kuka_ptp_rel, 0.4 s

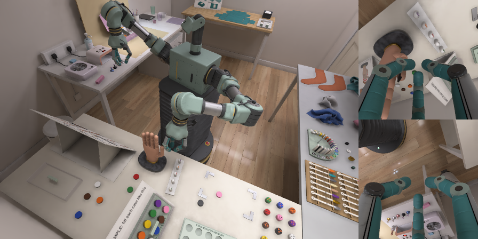R joints 149 45 -114 104 -91 125 -128, 374 -251 322, 0 1 -100, 74 -67 -1, 28, tips 0 -22 147, 19 11 147, -19 11 146. L joints 109 48 -90 95 -123 115 114, 546 277 184, 21 -1 -98, -24 97 -6, 14, tips 0 15 146, 13 -7 146, -13 -7 147. Torso joints 214. Base. Camera 891 552 844, -55 -40 -73, -63 77 6

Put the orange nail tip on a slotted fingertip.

R: PTP_REL {A1 -0.06, A2 -0.03, A3 -0.03, A4 -0.08, A5 -0.02, A6 -0.02, A7 -0.05}
R: GRIP(28.0)
L: PTP_REL {A1 -10.31, A2 8.64, A3 2.67, A4 -0.54, A5 11.39, A6 -14.69, A7 -33.64}
L: GRIP(13.6)
